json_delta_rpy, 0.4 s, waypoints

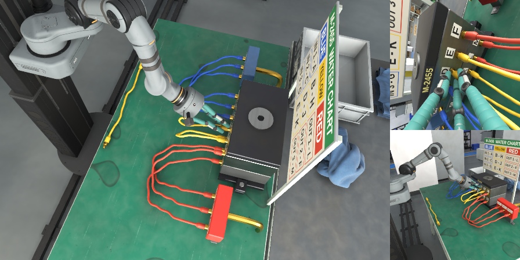R 748 -100 153, 81 -1 -58, -31 -86 -41, 21. Base. Camera 717 -647 1081, -6 48 -88, 97 23 6

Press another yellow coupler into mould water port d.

{"arm": {"position": {"x": -2.6, "y": 1.0, "z": 1.2}, "grip": 0.27}}
